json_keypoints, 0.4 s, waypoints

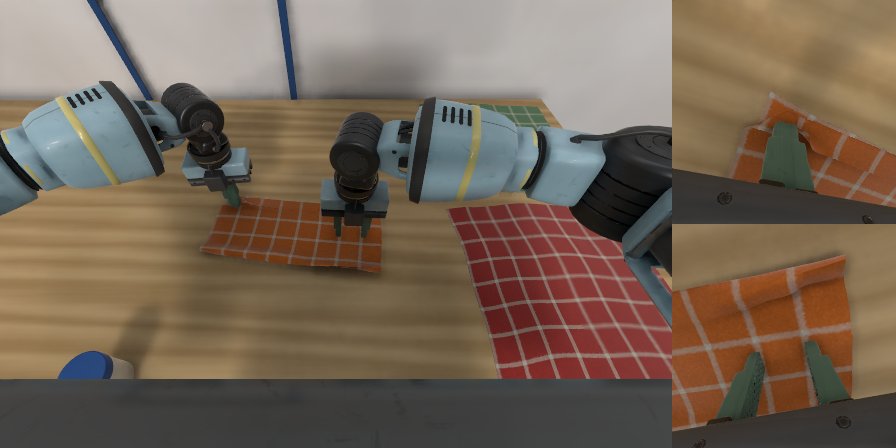R 503 -31 814, 0 1 -100, -4 -100 -1, 40. L 580 218 815, 0 -1 -100, 9 -100 1, 0. Base. Head 0 55. Camera 194 -1 1276, 57 0 -82, 0 -100 0
{"right": {"points": [502.9, -32.0, 933.9, 504.4, -1.2, 814.1, 502.0, -61.1, 813.7]}, "left": {"points": [580.1, 219.0, 934.7, 581.0, 208.0, 814.8, 579.2, 227.9, 814.6]}, "base": [0.0, 0.0, 0.000], "head": [0.000, 0.960]}

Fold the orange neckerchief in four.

{"right": {"points": [503.2, -31.7, 933.6, 504.6, -0.9, 813.8, 502.2, -60.8, 813.4]}, "left": {"points": [582.5, 241.1, 932.7, 583.1, 230.2, 812.8, 581.2, 250.3, 812.7]}, "base": [-0.2, 0.2, 0.000]}
